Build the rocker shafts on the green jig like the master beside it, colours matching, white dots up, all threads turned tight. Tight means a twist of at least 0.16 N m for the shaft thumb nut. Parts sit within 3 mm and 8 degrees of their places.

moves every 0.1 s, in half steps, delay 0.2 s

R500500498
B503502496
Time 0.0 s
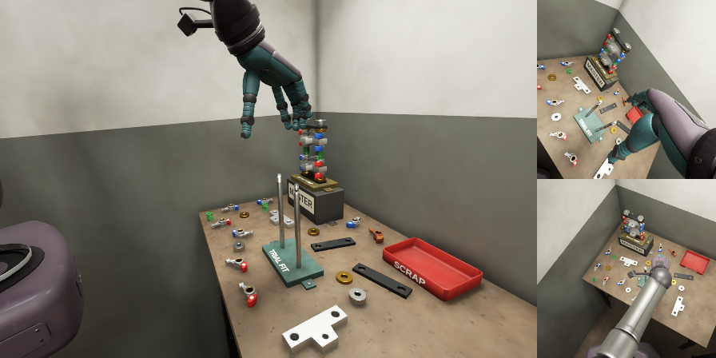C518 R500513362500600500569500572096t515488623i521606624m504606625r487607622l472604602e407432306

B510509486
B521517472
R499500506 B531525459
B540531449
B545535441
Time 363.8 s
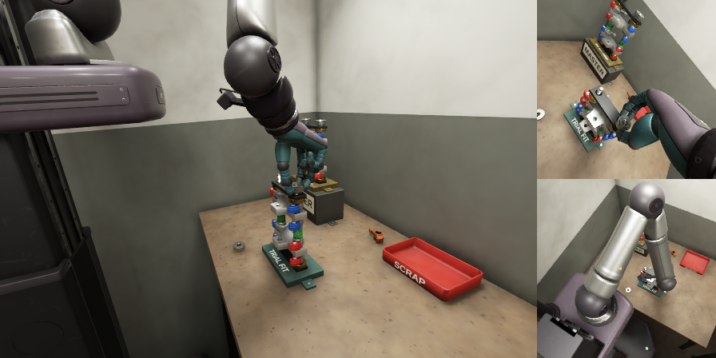C518 R512542365500600501576500566024t516526624i524566625m506565624r490542557l478540552e499410375

R498496498498566498500
hold
Rt502516496i499493499m500495499r499501499
Rt502517495i499493498m500495498
Rt502518495i499492498m500494498
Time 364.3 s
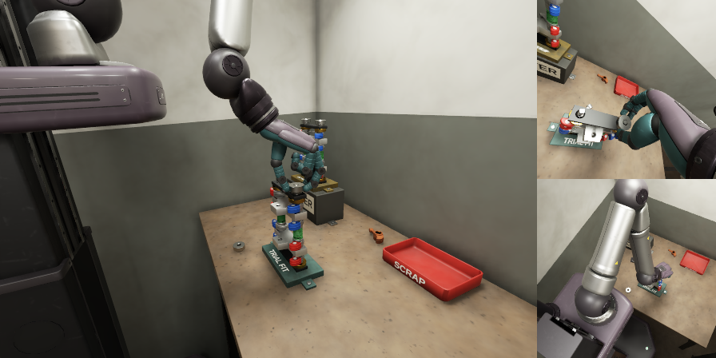C518 R512542365500600501600500508024t515527624i524566625m506566625r490542556l478541551e494409387

Rt501518495
Rt501515496i499493498m500495498
R500498498500496500500t500506499i499498500m500498500
R502500500500492500500t500499500i500501500m500501500
R502500500500474500500t500497500i500503500m500503500e508504489
R500500500500454500500t500496500i500504500m500505500
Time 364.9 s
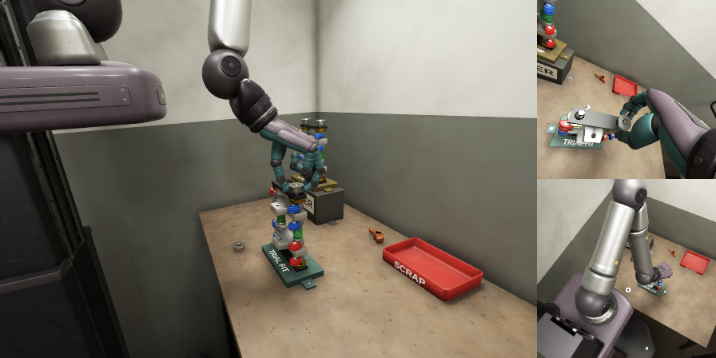C518 R512542365500600500600500506025t515527624i524567626m506567625r490543556l478542551e494409387

R500500500500424500500i500504500m500504500
R500500498500400500500m500502500
R498498498500382500500e524510443
R497498495500372500500
R495498495500368500500t500501499
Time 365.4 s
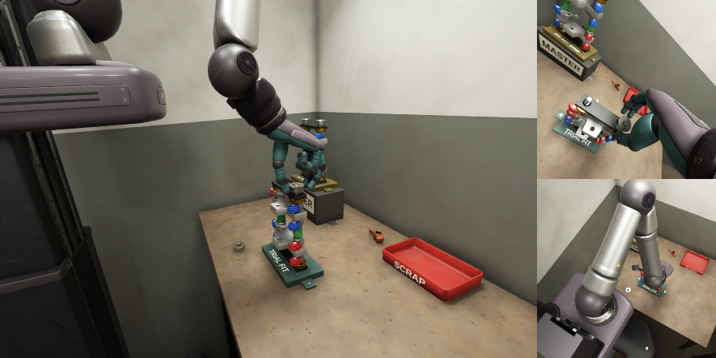C518 R512542365500600500584500555035t516521625i524572625m506571625r490543556l478542551e498410379

R493500495500366500500e519528495
R495500495502366502500e518532513
R495500495500368502500
R495500495500368502500
R496498497500368502500r500499502l500499501
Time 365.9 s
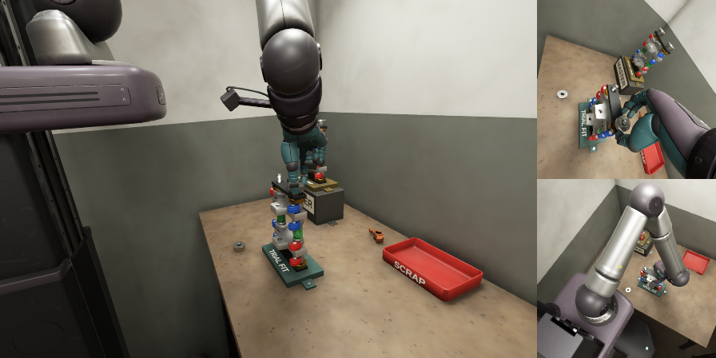C518 R512542365501600500517500599035t516522624i524572625m506571625r490543556l478542551e501413377

R496498497500368502500t499500501r500498506l501498505
R498498498500368502500r500499505l500499504
R498500498500368500500m501501500r500499503
R498500498500370500500r500500502l500500502
R498498498500386500500
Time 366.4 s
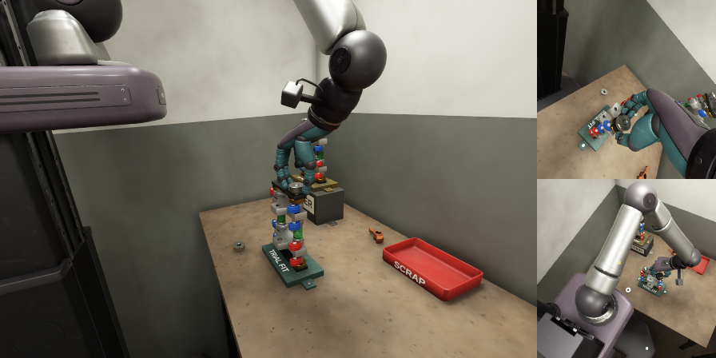C518 R512542365500600500432500573035t515522625i524572625m506571625r490541561l478540555e502419386

R500498500500408500500r500500502
R498498498498442502500r500500502l501500502
R498500498498468500500r500500502
Rr500500502
R498500498500496500500r500500502l500500501
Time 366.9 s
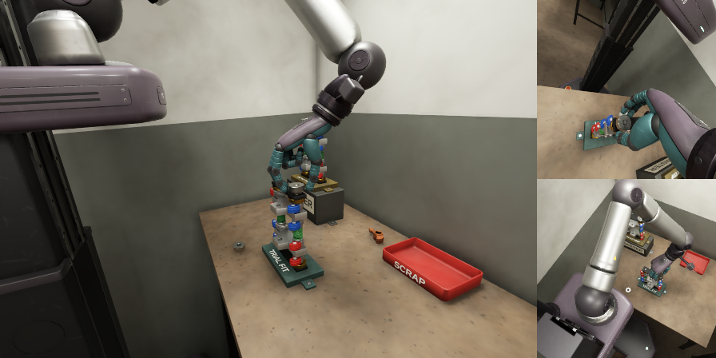C518 R512542365500600500401500516035t515522625i524572625m507572625r490541563l478540557e498422397

hold
Rr500499501
Rt500506500i500495500m500496500l501499501
R498498498500504500500m500495500
R498498498500508500500t500506500i500495500
R498498498500524500500t500501500i500495500m500495500
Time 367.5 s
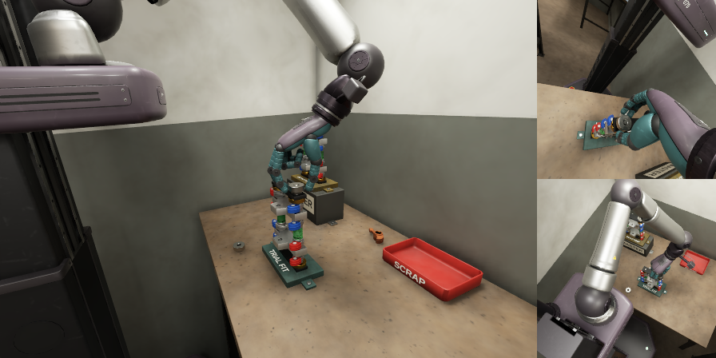C518 R512542365500600500401500512030t515525625i524569626m507570625r490540566l478539559e498422398

R498498498500544500500t501505498i499498499m500499499
R498500498500574500500t501513496i499495498m499496498r500501498l500501498
R498500498500602500500t502520494i498493498m499493497r500500497l501500497
R498498498502620500500t502520495i499492498m499491497l501500497
R498498498502630500500t503518495i499491498r500500497l501500497
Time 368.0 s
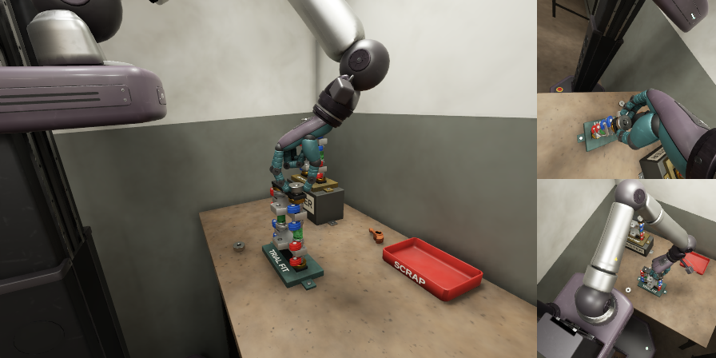C518 R512542365500600500408500539025t514527624i524566625m506568625r490540565l479539559e499422395

R498498500502632498500t503518495r500500497
R498498500500632500500l500500498
R498498500500632500500r500500497l500500498
R500498500500632500500
R500498500500634500500i498492498r500501497l500501498
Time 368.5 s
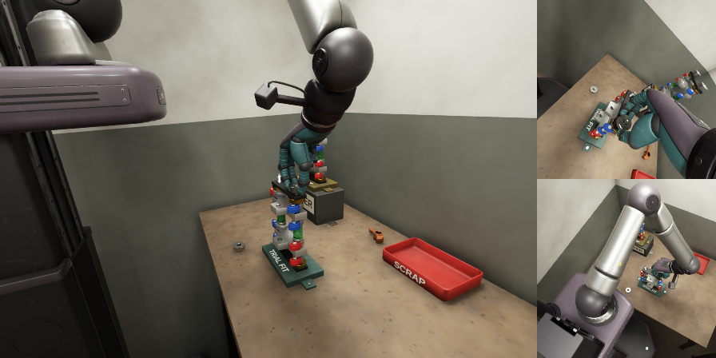C518 R512542364500600500473500596024t514528624i525566625m506567625r490540561l479539555e502418382

R500498498500630498500
R500498498500614498500
R498498498500592500500m500494498r500501498l500501499
R498498498500560500500
hold
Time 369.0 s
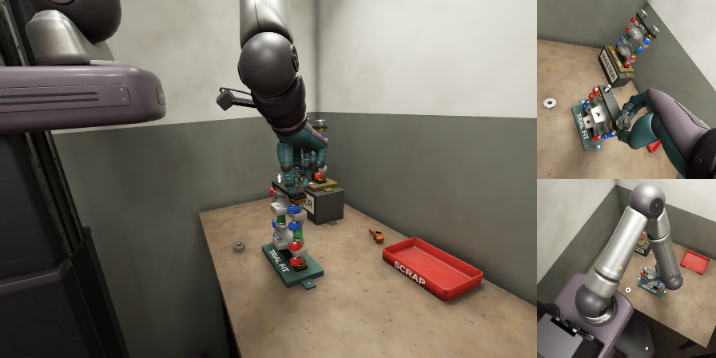C518 R512542364500600500556500583024t515527624i524566625m506566625r490541558l478540552e500412375

R500498498r500501499l500501499
hold
hold
hold
R500498500500496498500t501510498i499495499m500496499
R500498500500490498500t500501500i500499500m500499500
